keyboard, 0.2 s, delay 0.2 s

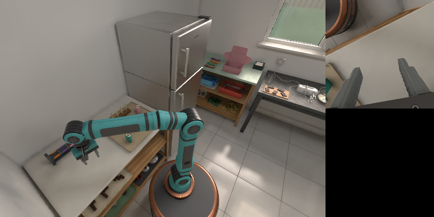R -390 760 435, 1 100 0, -75 0 -66, 57. Base. Camera 1835, 0 67 74, 100 0 0

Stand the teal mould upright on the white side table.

> d16 w44 q3
